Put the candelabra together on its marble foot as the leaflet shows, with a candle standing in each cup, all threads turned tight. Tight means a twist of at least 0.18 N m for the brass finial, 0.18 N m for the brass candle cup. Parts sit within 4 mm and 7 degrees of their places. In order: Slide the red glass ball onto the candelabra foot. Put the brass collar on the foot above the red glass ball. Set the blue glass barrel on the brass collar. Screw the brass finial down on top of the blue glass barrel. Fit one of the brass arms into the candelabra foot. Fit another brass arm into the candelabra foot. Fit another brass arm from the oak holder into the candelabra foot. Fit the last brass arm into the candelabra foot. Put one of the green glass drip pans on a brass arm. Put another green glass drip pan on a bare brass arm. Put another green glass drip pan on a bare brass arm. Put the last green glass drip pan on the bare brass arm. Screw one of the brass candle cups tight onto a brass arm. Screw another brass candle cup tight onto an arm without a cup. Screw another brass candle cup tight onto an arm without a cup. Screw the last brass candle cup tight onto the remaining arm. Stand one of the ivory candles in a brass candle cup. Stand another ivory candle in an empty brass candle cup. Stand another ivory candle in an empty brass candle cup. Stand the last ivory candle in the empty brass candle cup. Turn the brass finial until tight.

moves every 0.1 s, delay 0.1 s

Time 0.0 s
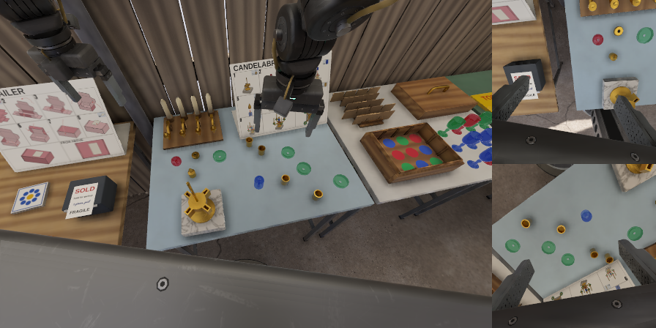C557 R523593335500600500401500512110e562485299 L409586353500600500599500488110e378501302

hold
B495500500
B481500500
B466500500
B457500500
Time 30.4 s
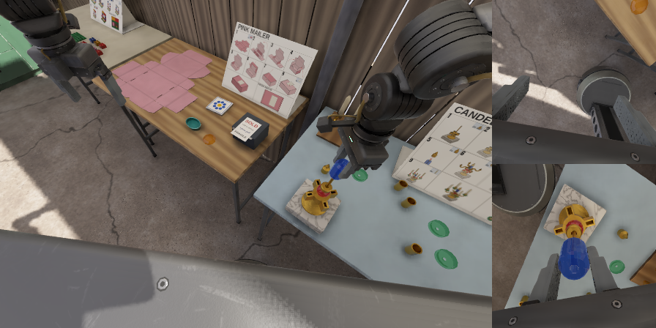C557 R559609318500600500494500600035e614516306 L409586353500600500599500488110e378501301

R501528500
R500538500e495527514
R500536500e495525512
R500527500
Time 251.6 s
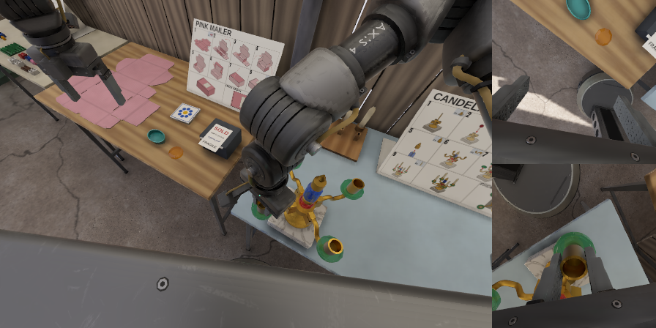C557 R511620297500600500452500588029e556517320 L409586353500600500599500488110e377501302

R500501500500566501500e500501500
R501501500500566501500
R501501500500566500500
R501501500499566500500
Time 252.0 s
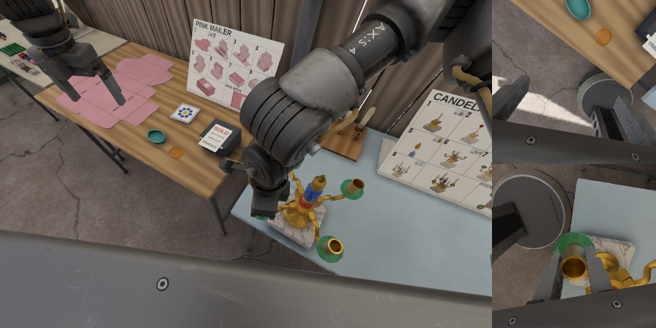C557 R511620297500600501536499593029e556518320 L409586353500600500599500488110e378501302

R501501500499567500500e500501500
R501501500499566501500
R501501499500566501500
R501501499500566501500e502502501
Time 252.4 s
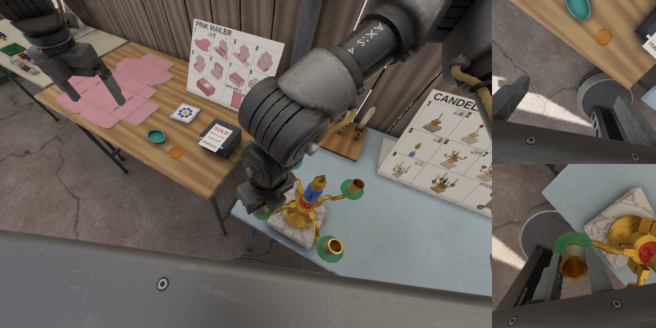C557 R511620297501600501594499533029e556518320 L409586353500600500599500488110e378501302

R500502499499566501500
R500502499499567502500
R500502499499567502500e505503501
R501501500500566502500
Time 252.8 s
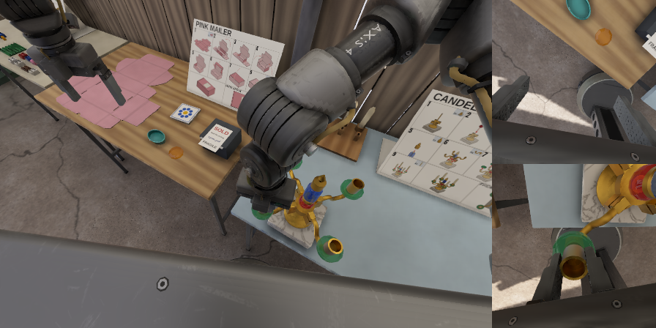C557 R511620297501600500586499450029e556518320 L409586353500600500599500488110e378501302

R501501500500566501500
R501501500500566501500
R501501499500567501500e502501501
R501501499499567501500
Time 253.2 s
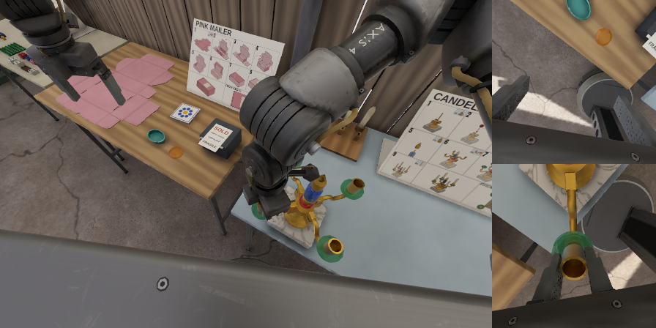C557 R511620297500600500518500402029e557518321 L409586353500600500599500488110e378501302

R501501499499566500500
R501501500499553500500
R501501500499530500500
hold
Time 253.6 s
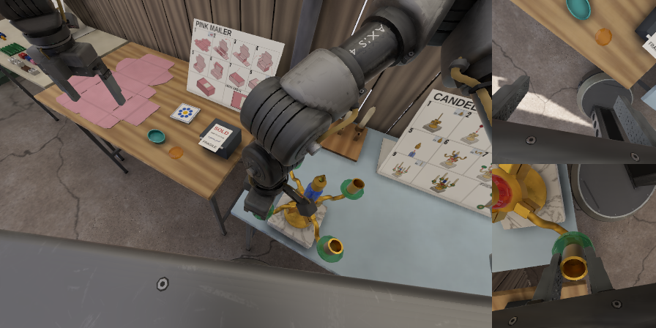C557 R511620297500600500444500417029e557519321 L409586353500600500599500488110e378501302

hold
R501501499500500501500
Re500498499
hold
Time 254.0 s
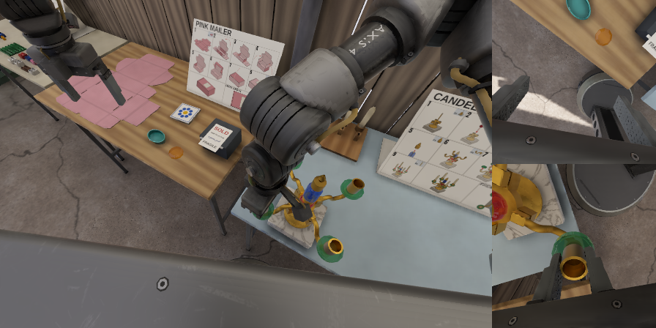C557 R511620297500600500441500419029e557519321 L409586353500600500599500488110e378501302

hold
R501501500499500500510
R501501500499500500508
hold
